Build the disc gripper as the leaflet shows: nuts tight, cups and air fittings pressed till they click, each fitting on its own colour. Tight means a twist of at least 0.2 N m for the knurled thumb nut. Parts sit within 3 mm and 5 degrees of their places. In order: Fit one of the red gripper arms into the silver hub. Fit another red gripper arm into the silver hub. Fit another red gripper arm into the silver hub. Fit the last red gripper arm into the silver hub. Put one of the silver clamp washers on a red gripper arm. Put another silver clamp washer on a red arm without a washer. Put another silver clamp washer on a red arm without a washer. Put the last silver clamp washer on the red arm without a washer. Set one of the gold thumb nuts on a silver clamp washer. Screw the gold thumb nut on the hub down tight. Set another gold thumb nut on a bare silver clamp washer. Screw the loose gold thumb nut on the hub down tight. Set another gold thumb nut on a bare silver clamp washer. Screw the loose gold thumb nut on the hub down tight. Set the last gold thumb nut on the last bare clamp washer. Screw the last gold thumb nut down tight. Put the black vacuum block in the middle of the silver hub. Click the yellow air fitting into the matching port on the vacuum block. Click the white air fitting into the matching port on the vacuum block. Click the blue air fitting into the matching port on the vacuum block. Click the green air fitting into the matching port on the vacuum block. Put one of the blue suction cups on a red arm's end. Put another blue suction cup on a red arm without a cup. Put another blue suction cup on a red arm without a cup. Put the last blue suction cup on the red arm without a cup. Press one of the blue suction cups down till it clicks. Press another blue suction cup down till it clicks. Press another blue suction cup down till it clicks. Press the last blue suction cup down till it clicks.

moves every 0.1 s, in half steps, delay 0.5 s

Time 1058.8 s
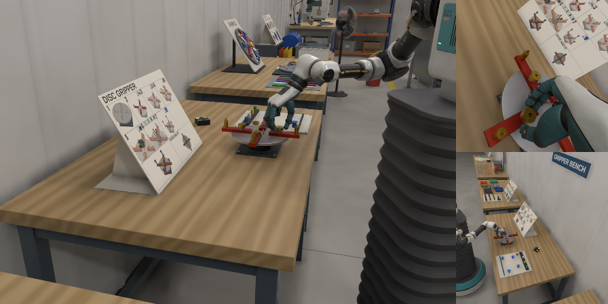C521 R546603579500600501408501461030t515524624i524569625m506570626r490540566l479539559e645554609

R499496497498398499500
R499496497498394499500
R499496497501400498500
R502496497501430498500
R502496497502464497500
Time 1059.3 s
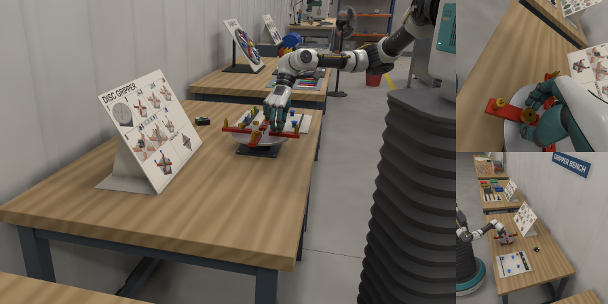C521 R546603579500600501456501410030t515524624i524569625m506570626r490540566l478539560e634550612

hold
R503498499501500498500
R503496499
hold
hold
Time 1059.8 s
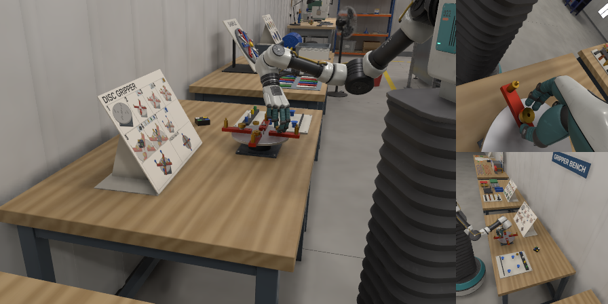C521 R545603579499600500529500404030t515524624i524569625m506570626r490540566l478539560e614563595

Rt500505500i500496500m500494499
R501498498
Rm500495500
R503498499500502500500t500499500i500496500m500496500
R502496497500504500500m500496500
R502496497500510500500i499496500m500501500
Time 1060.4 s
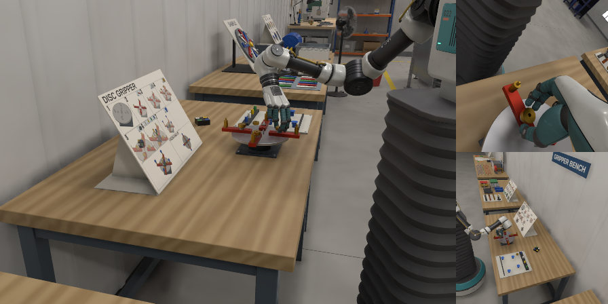C521 R546603579500600500530500405030t515524624i524569625m506570626r490540566l478539560e613563594

R503498499500526500500t501504499i499500500m500499499
R502498501502548501500t501511498i499498499m500497498r500500498l501500498
R502498501502574501500t501515497i499496499m500494498r500500497
R503496499500596500500t501514496i499494498m499493497l501500497
R502496497499602502500r500500497
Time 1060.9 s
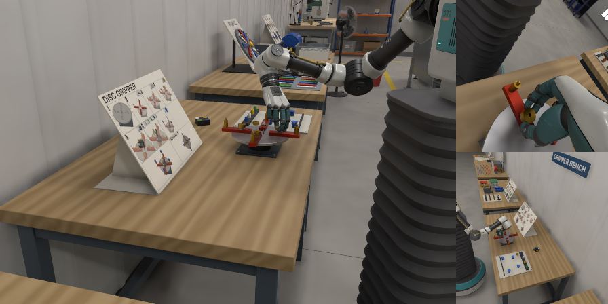C521 R546603579500600500529500404022t515526624i524564625m506563625r490540566l478539560e613563594

R502496497499596502500t502512497m499492497r500500497l501500497
R501496498501588503500r500500497
R499496497499586502500r500500497l500500498
R501496496499582502500r500501497l500500498
R501496496499584502500
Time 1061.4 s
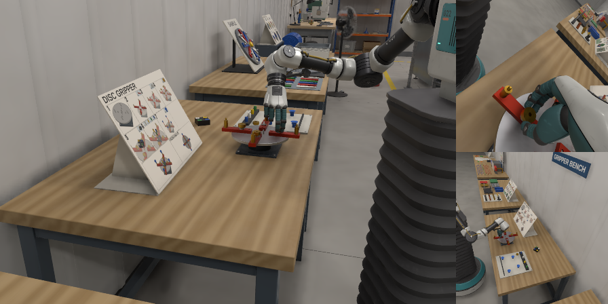C521 R546603580501600501483501402019t514529624i524564625m506563625r490540563l479539557e626557605

R501496496502590501500r500501498l500501498
R499496497502598501500
R499496497502602501500
R499496497502606501500r499501499l500501499
R499496497502606501500
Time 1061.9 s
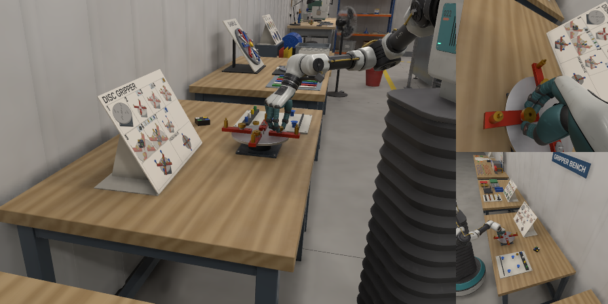C521 R546603580501600500420501441019t514529624i523564625m506563625r490540559l479539554e641546615

R498496499501610498500
R498496499501618498500t501512496r500502499l500501499
R499496497501624498500
R499496497501626498500
R499496497501616498500
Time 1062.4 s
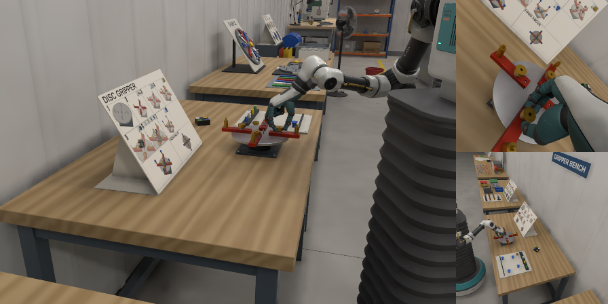C521 R546603579500600499402500518019t515529624i523564625m506563625r490541557l479540552e647573590

R499496497502600497500
R499494497504566498500
hold
hold
R502494497500502500500
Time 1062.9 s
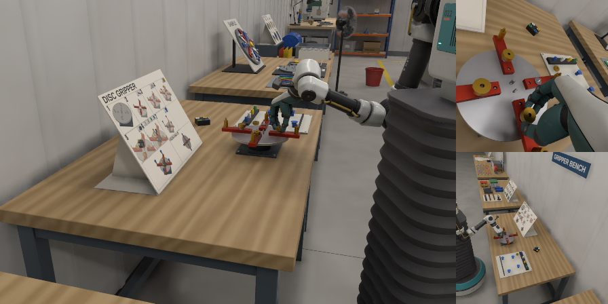C521 R546603579499600498461501592019t515528624i523563625m506562625r490543556l478542551e630586553

Rt501511497i500496499m501495498
Rt501509498i500497499m501496499
R501496498500498500500t500505499i500498499m500498499
R501496498500494500500t500501500i499500500m499499500
R501496498500484500500t500498500i499502500m499501500
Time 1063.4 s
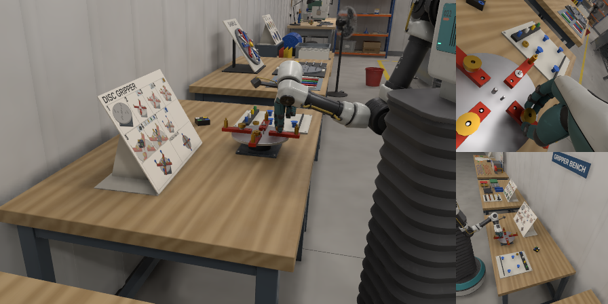C521 R546603579500600500508500600019t514528624i523563625m505562625r490543556l478542551e619584547

R501496498500466500500t500496500i500504500m500504500
R501498498500438500500i500503500
R501498498500406500500t500499500m500503500
R503498499500386500500t501500500i500502500m500503500r500499502l500499501
R503496499500378500500r500498506l501498505
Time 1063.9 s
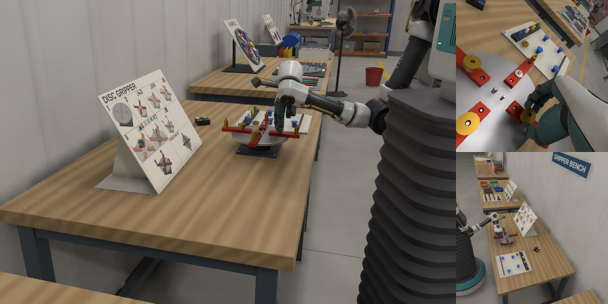C521 R546603579500600500507500600020t514527624i524563625m506563625r490543556l478542551e619584547

R501496498500378500500r500498504l501497505
R501496496499386502500i500501500r500498506l501499506
R501498496499396502500m501501500r500499505
R501498496497400501500
R501498496498398499500r500500502l500500502
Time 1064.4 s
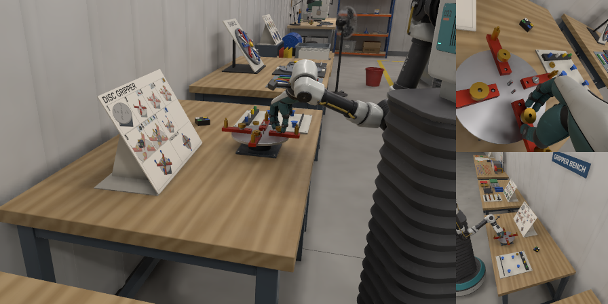C521 R546603579501600500450501587028t514524624i523567625m506567625r490543556l478542551e632586555

R501496496498404499500r500500501
R499498497498408499500r500500501
R497498498497414501500
R497498501498416499500
R497496501498418499500
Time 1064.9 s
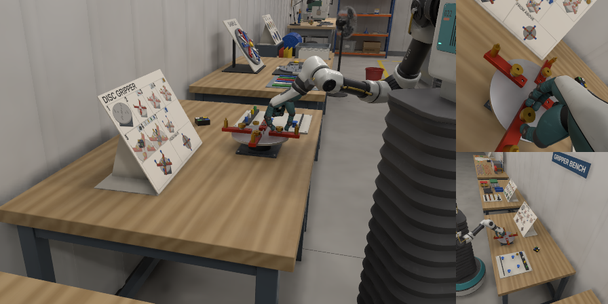C521 R546603580500600501400500509030t515524624i523569625m506570625r490540565l479540558e647571593

R498496499498418499500
R499496497498412499500
R499496497498404499500
R499496497498396499500
R499498497500398500500
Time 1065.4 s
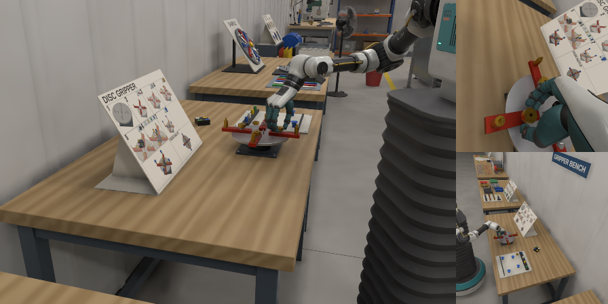C521 R546603579500600501422501437030t515524624i523569625m507570625r490540566l478539559e641547614

R499496497501408498500
R501496498501442498500
hold
R504498501
hold
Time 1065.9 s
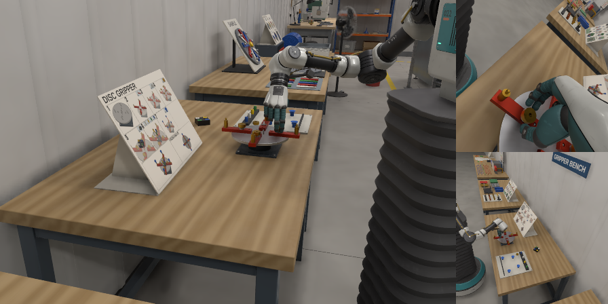C521 R546603579500600500488500401030t515524624i523569625m507570625r490540566l478539559e625557604

hold
hold
Rt500504500i500497500m500495500
R499498497501502498500
Ri500497500m500495500
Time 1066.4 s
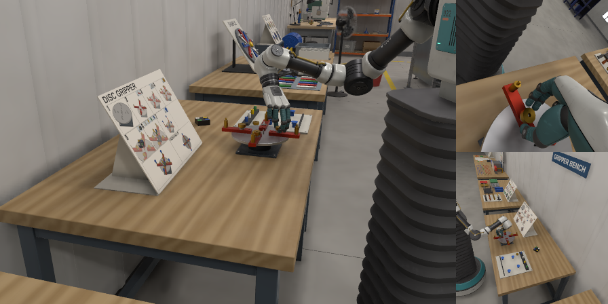C521 R546603579499600500531500405030t515524624i523569625m507570625r490540566l478539559e613563594

R501496498500502500500t500503500i500497500m500495500
R501496498500504500500t500498500i500497500m500495500
R501496498500508500500i500497500m499500500
R501498498500526500500t500503499i500501500m499498499
R503498499500548500500t501510498i500498499m500496498r500500498l500500499
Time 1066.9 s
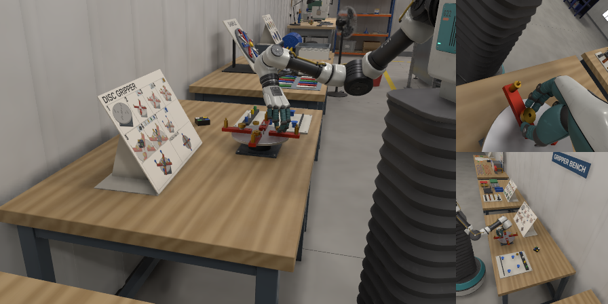C521 R546603579500600500530500405023t515527624i523567625m507565625r490540566l478539559e613563594

R504498501502576501500t501515497i499495499m500493498r500500497l501500497
R503496499502594501500t502514497m500493498
R504496498499600502500i499494499m499492497r500500497l501501497
R502498497499600502500t503512497i499494498r500500497
R502498497499594502500l500500498
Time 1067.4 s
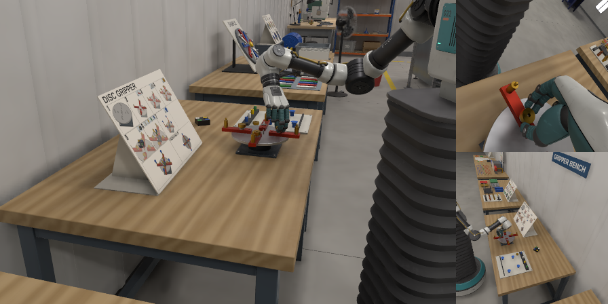C521 R546603579500600500518500402021t515527624i524565625m506562625r490540566l478539559e614563595

R501496496499588502500r500500497l500500498
R502496494499584502500
R502496494499582502500r500501497l500501498
R501496496499572502500
R501496496502544501500
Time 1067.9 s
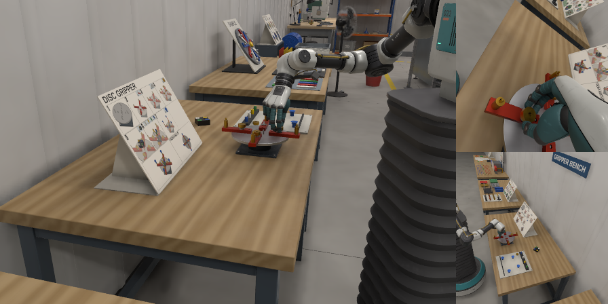C521 R546603580501600501444501417018t514530624i523564625m506562625r490540561l479540555e633551611

R499496494502520501500t504513497r499501499l500501498
hold
hold
R501496496500496500500t504512497m500494498r500501499
R501496496500490500500t501505499i500498500m500497499
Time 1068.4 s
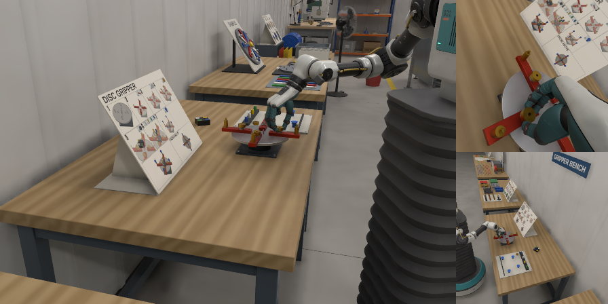C521 R546603580501600499405500469018t514530624i523564625m505562625r490541558l479541553e645552611

R501496496500472500500t500499500i500501500m500501500r500499500
R499496494500452500500t500497500i500502500m500502500r500499501
R501498496500434500500t500495500i500504500m500504500
R499498497500424500500i500504500m500504500
R500498500501418498500i500501500
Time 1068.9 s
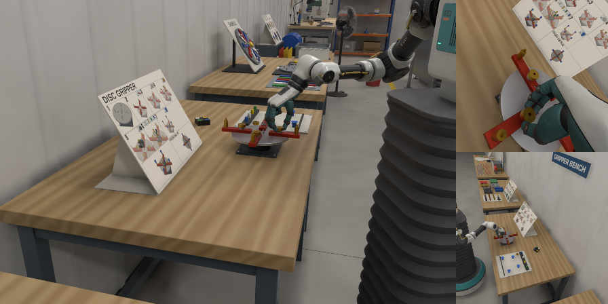C521 R546603580500600500404500471018t514530624i523564625m505562625r490542556l478542551e646555609

R498498499500412500500m500503500r500500501l500499501
R499496497498408499500i500499500r500500502l500499503
R499496497498400499500t501500500i500501500m501502500r500499506l500499503
R499496497500396500500r500499504l501498505
R499498494500404500500l500500503
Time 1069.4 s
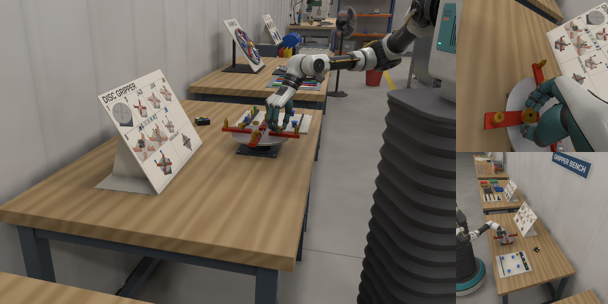C521 R546603579500600500428501430028t514525624i523569625m505567626r490541557l478542551e640547614

R501496496501418498500r500500502l500500503
R502496497502450497500l500500502
Rr500500502
Rr500500502l501500501
R503498499r500500502l501500501
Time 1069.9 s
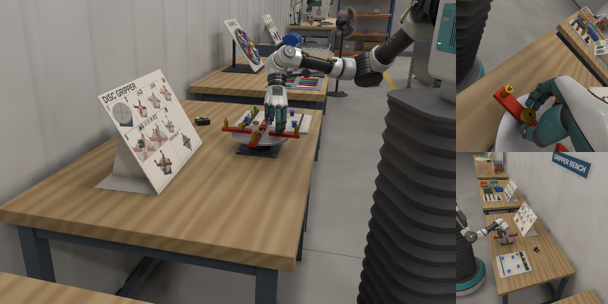C521 R546603579499600500501500400030t514524624i523569625m506570626r490540562l478539556e623558603

R501498498500500500500t500501500m500498499l501499502
R501498498t500505500i500496500m500494499
hold
R503498499502502501500t500505500i500496500m500496500
Rt500499500i500496500m500496500
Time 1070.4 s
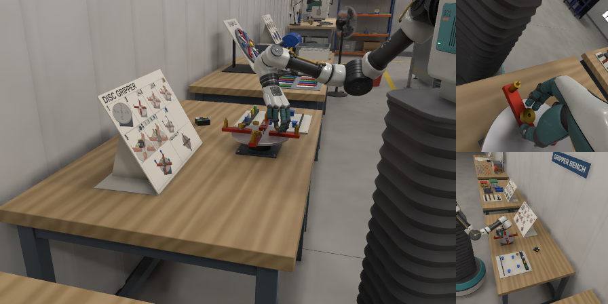C521 R546603579500600500530500405030t515524624i523569625m506570626r490540565l478540558e613563594

R503498499500502500500i500496500m500496500
R503498499500504500500t501507498i500498499m500498499l500500499
R503496499500520500500t502520495i499493498m500493497r500501498l500500498
R503496499500540500500t504530489i498488495m499488494r500500497l501500497
R503496499500564500500t504530488i498486495m499486494r500500497
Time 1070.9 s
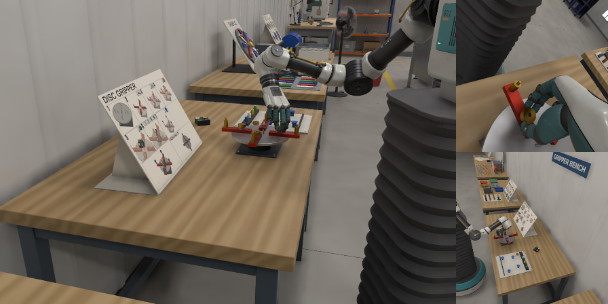C521 R546603579500600500530500405021t514528625i523565625m506564625r490540566l479539560e613563594

R501496498500588500500t505530488i498485494m499485493r500500497l501501497
R502496497502602501500t505529489r500500497
R502496497501600503500r500500497l500500498
R501496498501592503500r500500497l500500498
R501496498499588502500
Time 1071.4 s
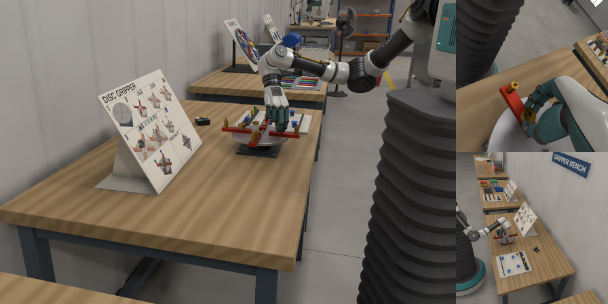C521 R546604580500600500512500401017t513531624i523563625m506563625r490540564l479539557e617562597

R499496497499586502500t507528488i497485495r500501497l500501498
R501496496499586502500
R501496496499588502500
R499496497502594501500r499501499l500501499
R499496497502598501500
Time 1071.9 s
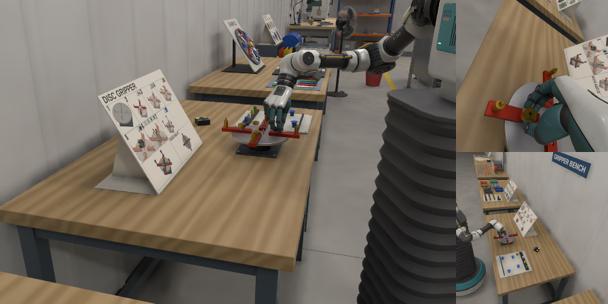C521 R546604580501600501438501421016t512531624i524563625m506563625r490540559l479539554e636549613

R499496497502602501500
R498496499502602501500t510529489r500502499l500501499
R500496500501600498500
R500496500501600498500t514529489m499484493
R499496497501580498500
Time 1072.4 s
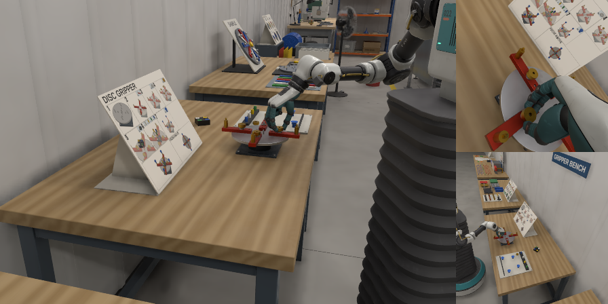C521 R546604579501600500401501485016t511531624i523563625m506563625r490541557l478541552e647557607

R499494494501546498500t516528488i497483494m500490495
R497494491
Rt510528488m500491496
hold
R494494491500502500500
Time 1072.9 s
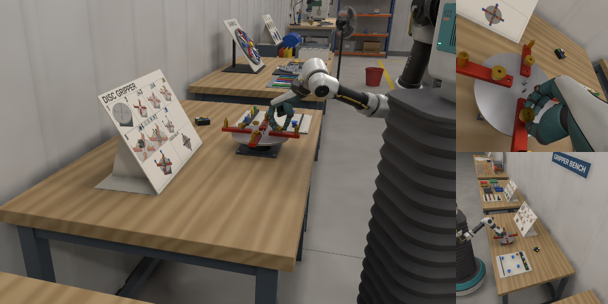C521 R546604580500600499423501564012t507533623i524563625m505558623r490543556l478542551e642583570

R494496491500520500500
R494496491500538500500
R493496493500548500500
R493496493500544500500
R494494491500530500500t514520492i497482494m500490496
